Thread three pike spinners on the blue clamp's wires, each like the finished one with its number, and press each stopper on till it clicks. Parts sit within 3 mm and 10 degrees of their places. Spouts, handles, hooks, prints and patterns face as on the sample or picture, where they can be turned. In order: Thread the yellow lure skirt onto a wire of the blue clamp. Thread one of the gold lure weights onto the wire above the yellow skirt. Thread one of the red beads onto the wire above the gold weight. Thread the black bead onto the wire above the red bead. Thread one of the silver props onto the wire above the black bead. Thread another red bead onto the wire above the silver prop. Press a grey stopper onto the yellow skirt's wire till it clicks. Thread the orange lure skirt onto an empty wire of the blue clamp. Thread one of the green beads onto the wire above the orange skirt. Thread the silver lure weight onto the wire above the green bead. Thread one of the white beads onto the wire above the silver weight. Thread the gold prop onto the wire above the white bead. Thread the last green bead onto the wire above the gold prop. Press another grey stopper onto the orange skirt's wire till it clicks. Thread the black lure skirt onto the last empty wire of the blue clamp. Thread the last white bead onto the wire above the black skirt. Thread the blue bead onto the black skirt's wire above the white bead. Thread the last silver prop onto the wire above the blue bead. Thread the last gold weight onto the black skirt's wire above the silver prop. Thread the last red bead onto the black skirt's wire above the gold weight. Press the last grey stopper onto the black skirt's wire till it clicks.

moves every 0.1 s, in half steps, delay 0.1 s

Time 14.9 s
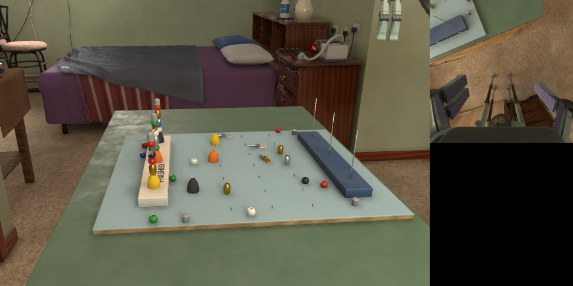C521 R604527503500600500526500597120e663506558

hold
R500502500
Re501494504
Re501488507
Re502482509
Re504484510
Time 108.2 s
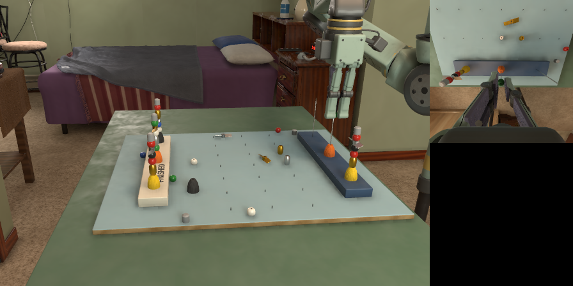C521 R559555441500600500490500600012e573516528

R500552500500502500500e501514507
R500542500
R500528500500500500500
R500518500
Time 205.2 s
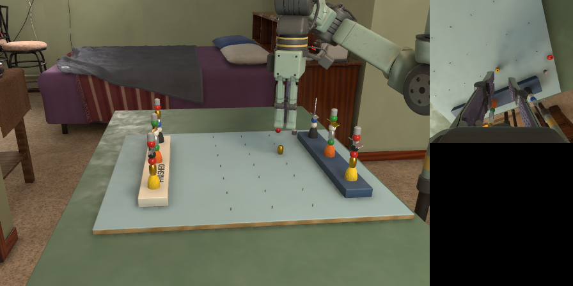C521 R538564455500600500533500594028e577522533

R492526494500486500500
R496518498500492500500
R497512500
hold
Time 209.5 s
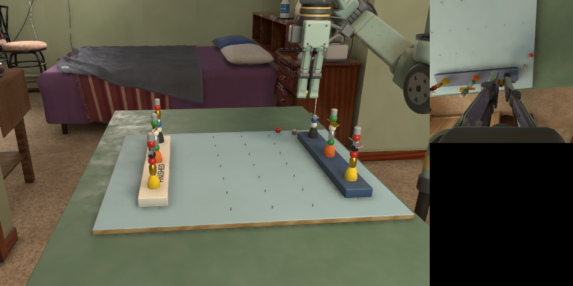C521 R551549464499600500498500600011e595516539

R523504517502490499500e539494508
R511510506e520498504
R503510503
hold
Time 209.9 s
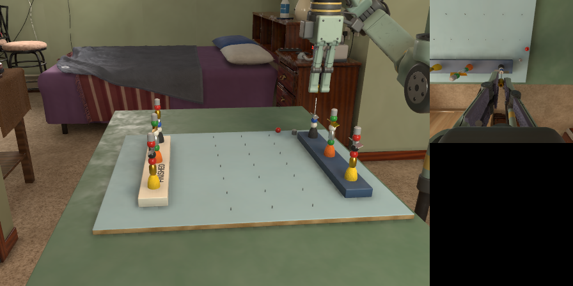C521 R557548468500600500490500600011e604515541

R500502500
hold
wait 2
R501504502
R503506500
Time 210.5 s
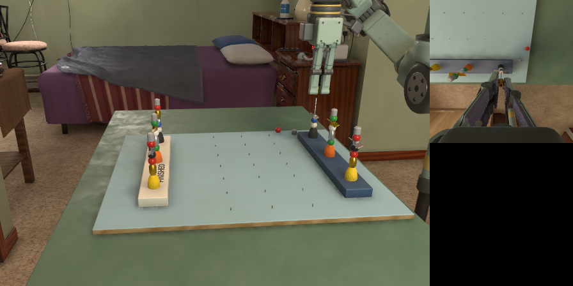C521 R557549468500600500490500600011e604515541

R502510499
R500510500
R500510500
R500508500
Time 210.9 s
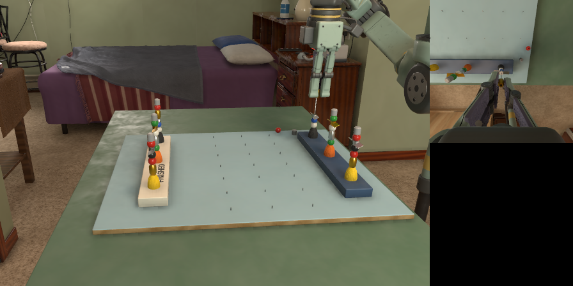C521 R557551469500600500490500600011e604516541

R500506500
hold
hold
hold
R500512500
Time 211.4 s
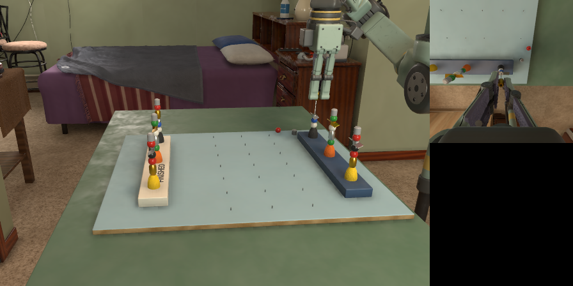C521 R557552469500600500490500600011e604517541

R500526500
R500534500
R500530500
R500524500
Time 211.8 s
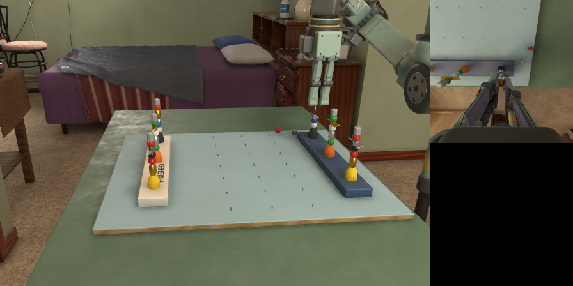C521 R557557468500600500490500600011e603519542

R500516500e505504503
R498510501
R500506500500500500512
hold
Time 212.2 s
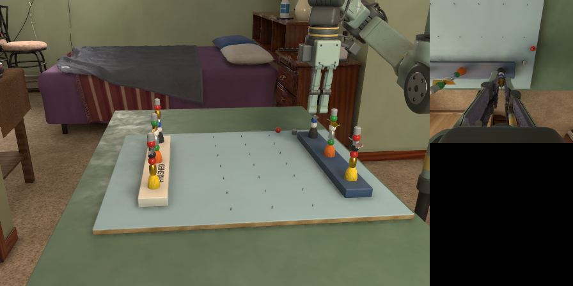C521 R557560469500600500490500600011e604521543

hold
hold
hold
hold
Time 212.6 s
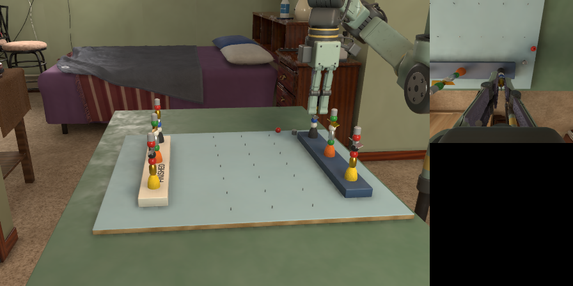C521 R557561468500600500490500600011e604521543

hold
hold
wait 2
R500480500500500500505
R498460501
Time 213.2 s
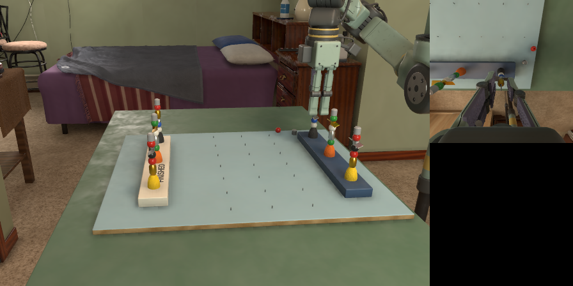C521 R557561468500600500490500600023e604521543

R492444507
R485440516e502476493
R472454532e512478495
R460476545e526476496
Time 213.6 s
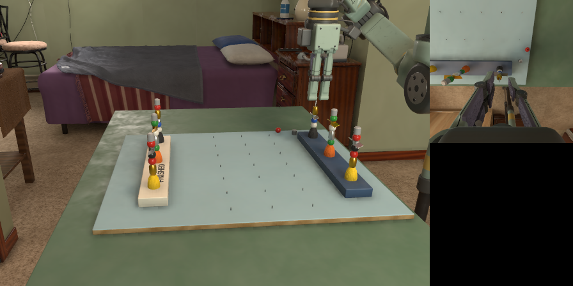C521 R555550470500600500490500600028e604517541

R452508555e523494502
R446534560e509522511
R451560556e500542516
R458578547e509534513
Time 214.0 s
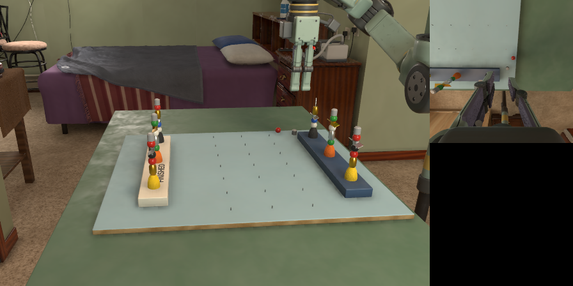C521 R546550481500600500490500600028e607516542

R474578531e519512507
R484572519e515510505
R492554509e507518508
R497538503e502516506
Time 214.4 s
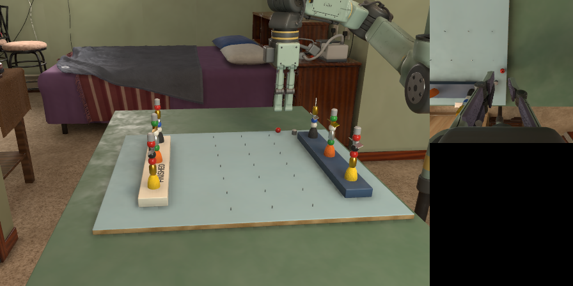C521 R540566488501600500490500600028e609521543

R500520500
R500512500
hold
hold
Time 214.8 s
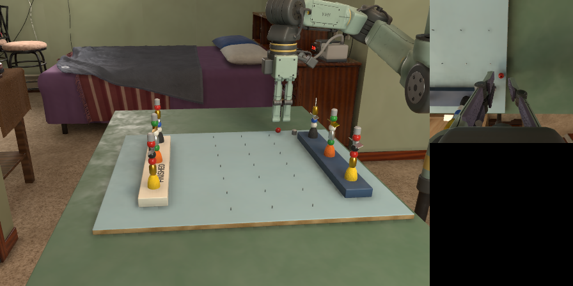C521 R539571489500600500490500600028e609523544

hold
R500518500
R500534500
R500536500
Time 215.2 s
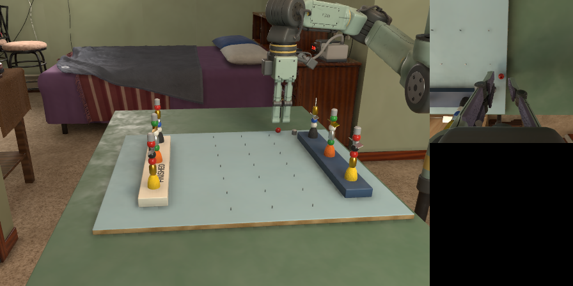C521 R539573489500600500490500600028e609524544

R502526499
R502518499
R500510500
hold
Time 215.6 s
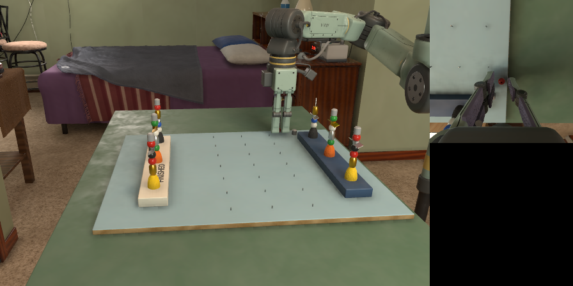C521 R539579488500600500490500600028e609527545

hold
R500500500498500501481
hold
R500502500
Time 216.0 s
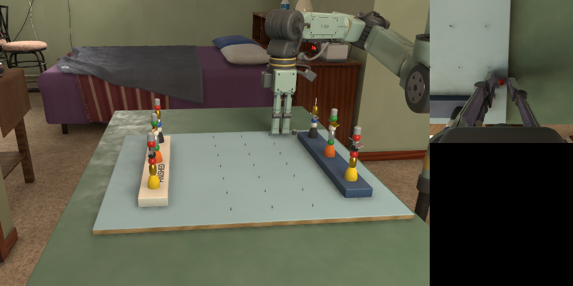C521 R539579489500600500490500600027e609528545

hold
hold
hold
hold
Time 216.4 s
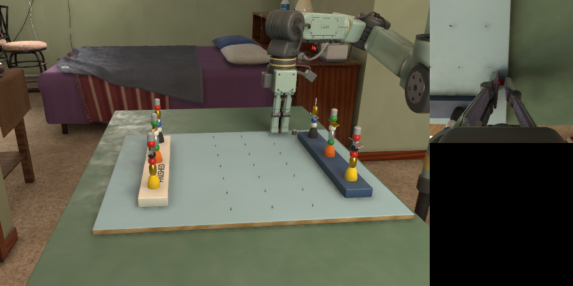C521 R539580489500600500490500600012e609528545

hold
R500486500
R502466499
R506438495
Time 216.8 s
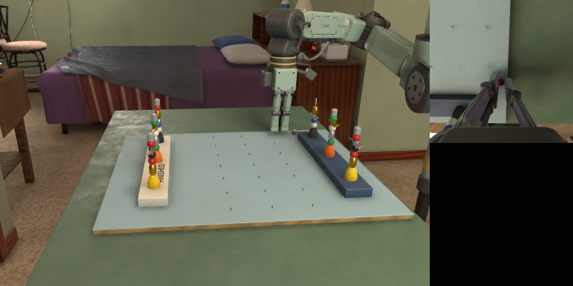C521 R539578489500600500490500600012e609528545

R511418488
R520404477e501446483
R531406465e501444480
R543412449e503444479
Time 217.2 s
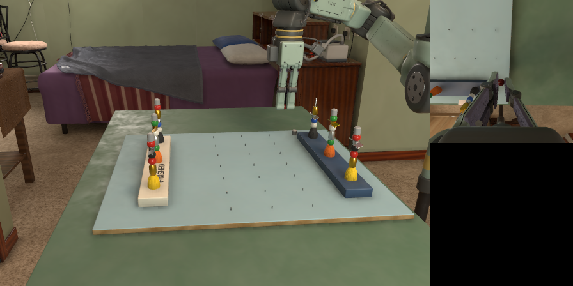C521 R541563486499600500490500600012e610520543

R551426440e503450479
R554450437500500497500e494466484
R549478444e486488493
R534500460e483506502
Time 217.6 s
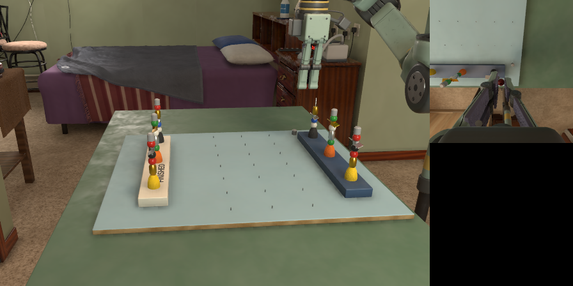C521 R553547473499600500490499600012e610510539

R522512476e484514506
R509514489e490516506
R503512497
hold
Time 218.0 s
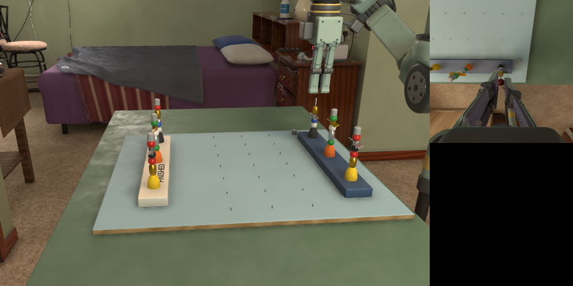C521 R557549469500600500490500600012e607511540

R500502500
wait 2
R500502500
R500506500
R500508500
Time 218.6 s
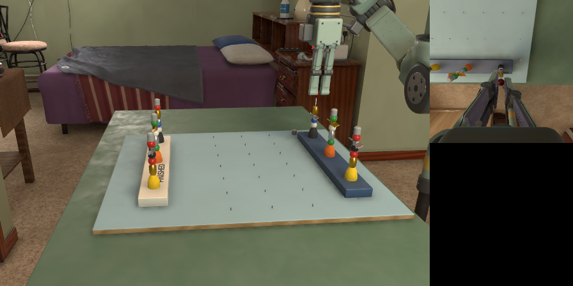C521 R557550469500600500490500600012e607512540

R500510500
R500510500
R500512500
R500510500
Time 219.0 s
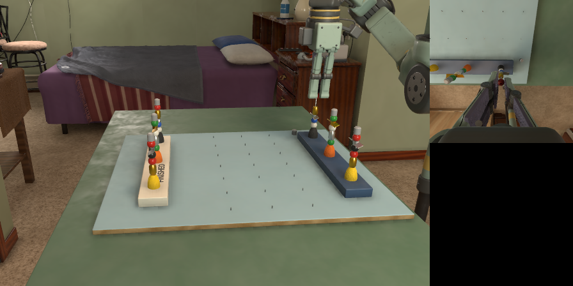C521 R557552469500600500490500600012e607513540

R500510500
R500512500
R500512500
R500512500
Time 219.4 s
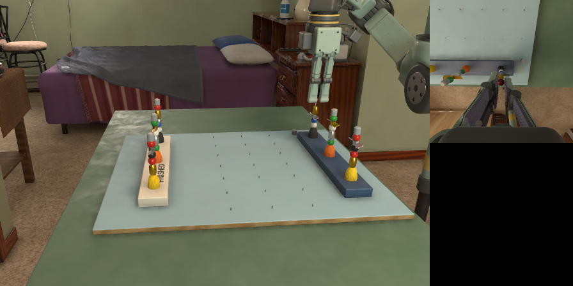C521 R557554469500600500490500600012e607514541

R500510500
R500508500500500500512
R500504500
hold
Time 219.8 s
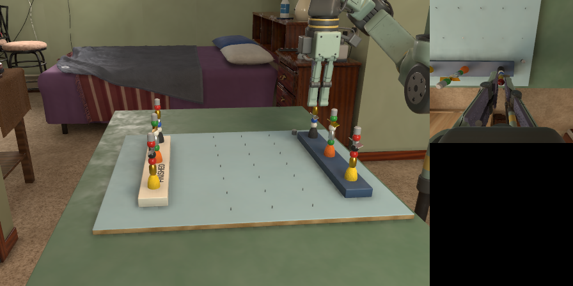C521 R557556469500600500490500600016e607515541

hold
hold
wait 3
R500484500500500500497
R498468504e506486498
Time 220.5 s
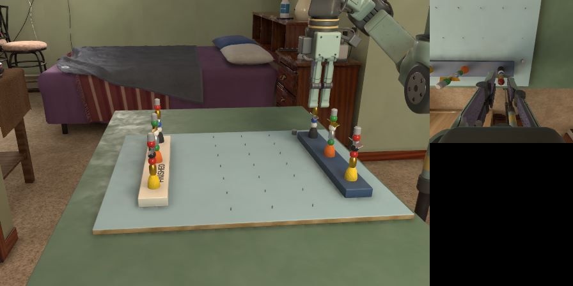C521 R557556469500600500490500600024e607515541

R490464522e511490498
R482472540
R475492554
R473516558
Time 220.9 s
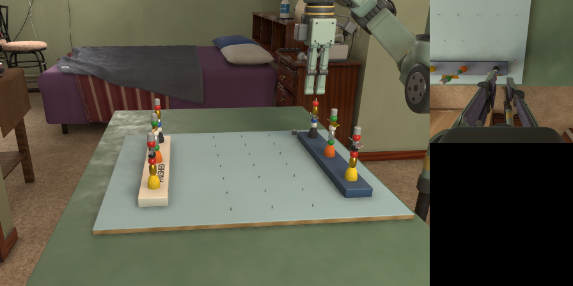C521 R555550473500600500490500600021e608514541

R476548552e529524512
R482570540e539510508
R490576525501500502500e526514506
R494570511e515526511
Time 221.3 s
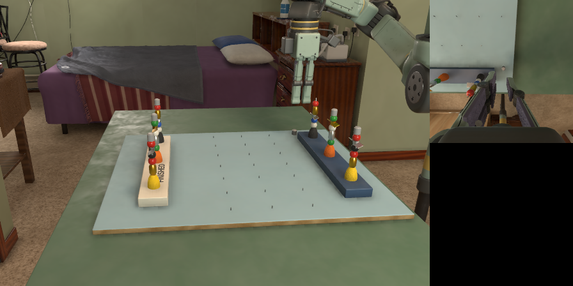C521 R550560484501600500490500600021e613519543

R498554504
R500536500
R500520500
R500512500
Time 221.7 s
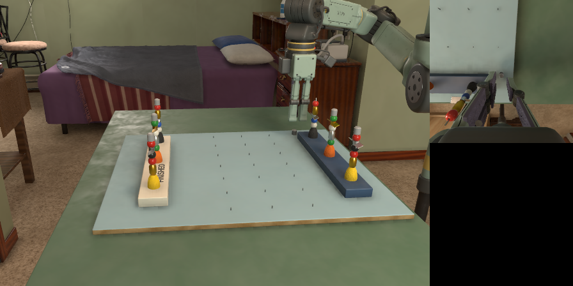C521 R549571485500600500490500600021e615524545

hold
hold
hold
R500516500
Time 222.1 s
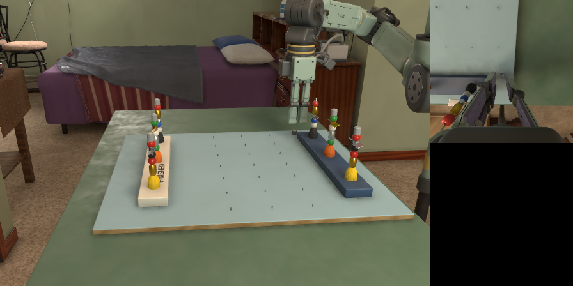C521 R549572485500600500490500600021e615525545

R500532500
R500536500
R500526500
R502518499
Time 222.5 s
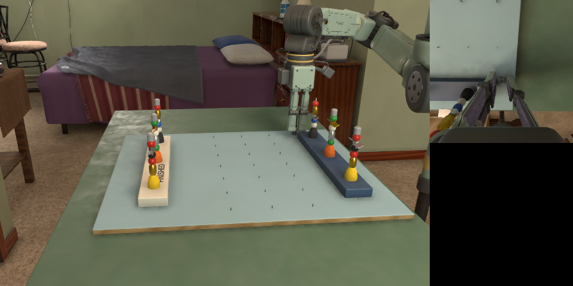C521 R549577485500600500490500600021e615527546

R500510500
R500506500
R500502500
hold
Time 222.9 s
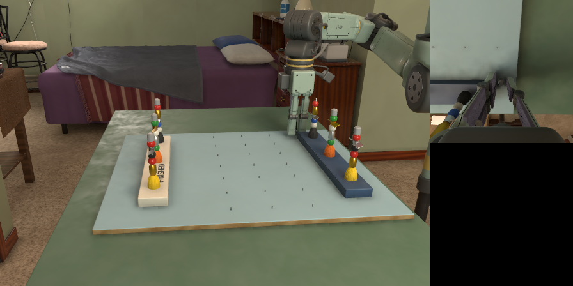C521 R549579485500600500490500600021e615529546

R500498500500500500479
R500500500
hold
R500502500
hold
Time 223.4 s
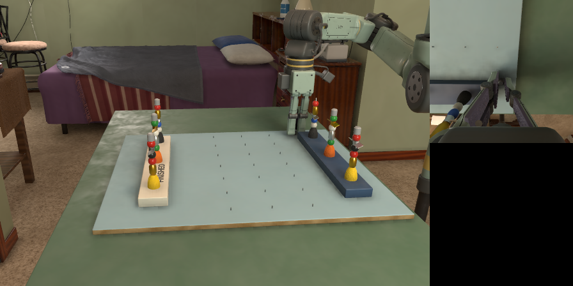C521 R549579485500600500490500600010e615529546

hold
hold
hold
R500488500
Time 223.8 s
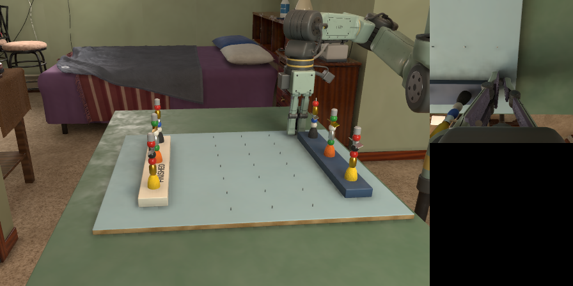C521 R549579485500600500490500600009e615529546

R500470500
R500444500
R502424496e502458490
R505408488
